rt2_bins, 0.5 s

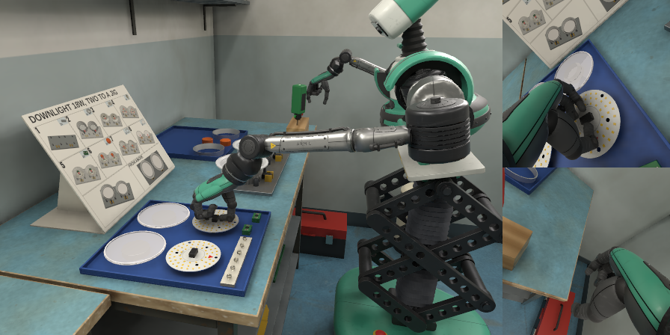R 383 -518 899, 1 -1 -100, 99 -17 1, 35, tips 15 13 125, 15 81 125, 6 43 74, -10 40 66, -22 39 59. L 531 453 795, -1 0 -100, -100 -4 1, 11, tips 18 -28 106, 18 -65 107, 6 -44 74, -10 -40 66, -21 -39 60. Base. Camera 263 1178 1229, 22 -91 -36, -97 -24 0

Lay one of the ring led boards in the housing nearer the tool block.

0 128 128 128 128 128 128 162 128 128 128 128 128 128 128 128 128 128 128 128 128 128 128 128 128 128 128 128 128 245 128 124 128 129 133 128 128 128 128 128 128 128 128 128 128 128 128 128
